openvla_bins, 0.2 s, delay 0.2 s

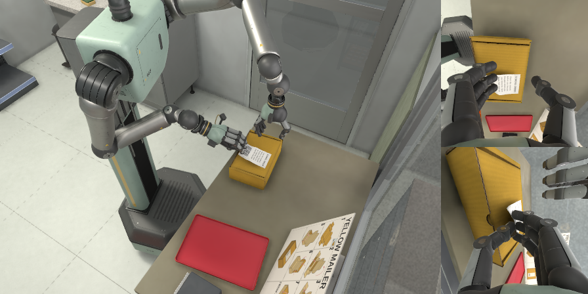R 84 0 1288, 88 44 17, 36 -41 -83, 0, tips 0 -6 145, 23 5 144, 0 8 146, -23 1 145. L 197 -56 1260, 2 64 76, 90 32 -30, 60, tips 0 40 145, 23 -39 146, 0 -38 147, -23 -39 147. Base. Camera 1934, -3 -64 -77

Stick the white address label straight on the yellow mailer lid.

128 128 128 128 128 128 1 128 128 128 128 128 128 128 128 128 128 128 128 130 139 127 127 129 127 121 128 128 128 128 128 128 128 128 128 128 128 128 128 128 128
